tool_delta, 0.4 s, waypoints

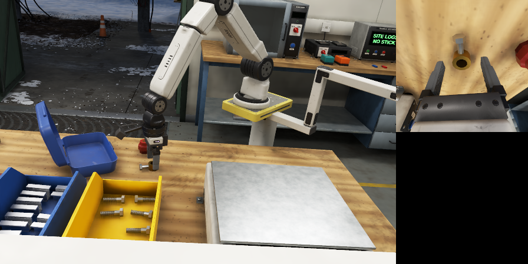R -97 530 885, 0 100 0, -36 0 93, 60. Camera 1441, 4 43 90, 100 -8 0

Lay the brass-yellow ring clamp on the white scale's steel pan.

R500499514
